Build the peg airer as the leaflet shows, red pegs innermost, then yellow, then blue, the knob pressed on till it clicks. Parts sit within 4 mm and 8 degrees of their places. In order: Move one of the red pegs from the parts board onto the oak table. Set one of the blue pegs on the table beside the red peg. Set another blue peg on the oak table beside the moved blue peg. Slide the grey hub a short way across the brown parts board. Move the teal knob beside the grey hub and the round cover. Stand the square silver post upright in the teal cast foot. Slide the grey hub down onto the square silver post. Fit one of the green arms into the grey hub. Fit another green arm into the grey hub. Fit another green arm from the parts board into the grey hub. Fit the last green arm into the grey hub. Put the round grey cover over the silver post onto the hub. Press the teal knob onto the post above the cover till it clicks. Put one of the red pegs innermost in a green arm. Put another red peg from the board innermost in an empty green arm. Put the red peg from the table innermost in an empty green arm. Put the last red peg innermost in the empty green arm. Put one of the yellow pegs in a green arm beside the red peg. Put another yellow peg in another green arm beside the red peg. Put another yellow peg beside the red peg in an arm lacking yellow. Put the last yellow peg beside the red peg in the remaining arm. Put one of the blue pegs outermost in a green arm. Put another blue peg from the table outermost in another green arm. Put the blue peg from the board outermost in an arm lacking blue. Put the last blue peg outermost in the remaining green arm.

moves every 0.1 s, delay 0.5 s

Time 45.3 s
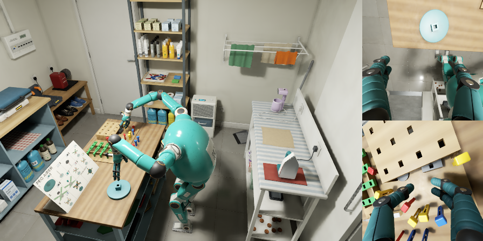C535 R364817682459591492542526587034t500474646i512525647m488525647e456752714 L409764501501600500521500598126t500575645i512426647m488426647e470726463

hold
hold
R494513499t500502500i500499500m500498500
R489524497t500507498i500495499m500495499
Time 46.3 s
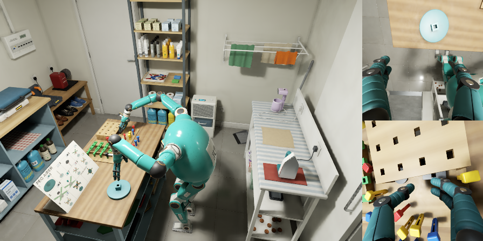C535 R360823683458590489532526591031t500476645i512524646m488524647e454757713 L409764501501600500521500598126t500575645i512426647m488426647e470726463

Rt500499500i500504502m500501500
Ri500505502
Ri500505502
Ri500506502
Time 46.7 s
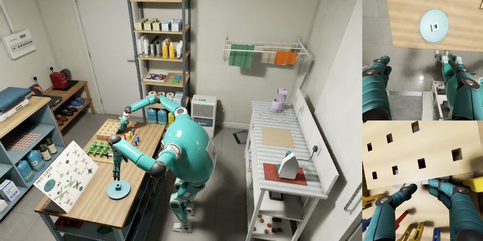C535 R358827683458590490532526591023t500480645i512519645m488520646e452760711 L409764501501600500521500598126t500575645i512426647m488426647e470726463

hold
R503502499i500506502
R505502498i500507502
R509502497
R512502495
R514502494e507494505
R514501493i500503501e507494505
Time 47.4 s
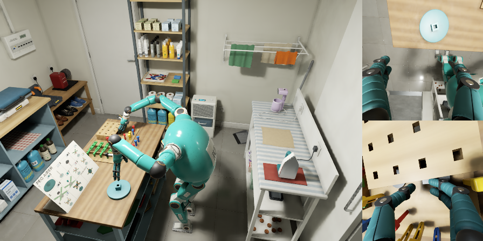C535 R358827682457590490532526591027t500477645i512520646m488522647e452759711 L409764501501600500521500598126t500575645i512426647m488426647e470726463

R514499493i500497499e508494505
R514499493i500496499
R514499494
R514502494
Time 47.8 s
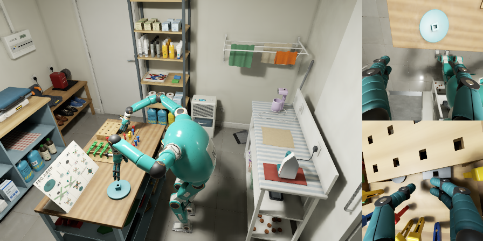C535 R362827681458590490532525591030t500477645i512525648m488522647e454759713 L409764501501600500521500598126t500575645i512426647m488426647e470726463

R511500495
R508500496
R504500497
R501500499
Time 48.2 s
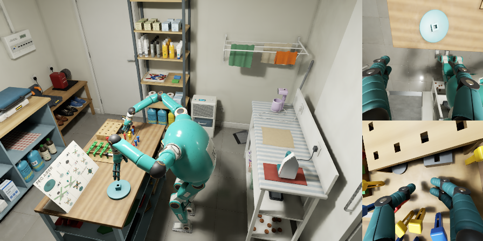C535 R368827678457590490532526591029t500477645i512524647m488522647e457756715 L409764501501600500521500598126t500575645i512426647m488426647e470726463

R500496500
R500491500
R500485500
R500479500
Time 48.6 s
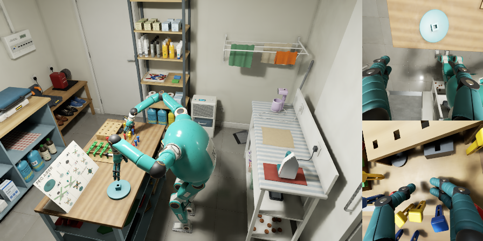C535 R372827675458590489532526591028t500477645i512523647m488522647e459755716 L409764501501600500521500598126t500575645i512426647m488426647e470726463

R500471500
R499469500
R500479500
hold
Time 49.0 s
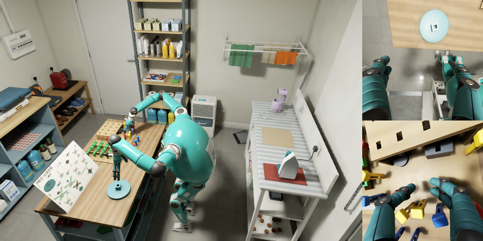C535 R372825675458590489532526591028t500477645i512523647m488522647e460754716 L409764501501600500521500598126t500575645i512426647m488426647e470726463

hold
hold
hold
hold
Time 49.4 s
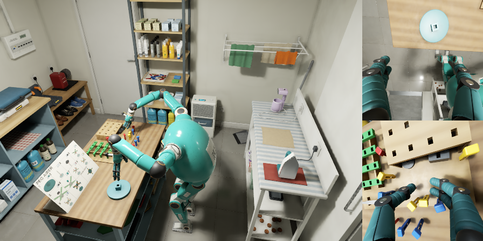C535 R372813675458590489532526591028t500477645i512523647m488522647e461750717 L409764501501600500521500598126t500575645i512426647m488426647e470726463

hold
R495502505495511503500t500491500i500508500m500508500
R490504510490522506500t500488500i500511500m500512500
R488504512487527507500e506501504
R488504510487527507500m500506500e504503503
R488504510487527508500e503507503
R488503510487527508500e502506502
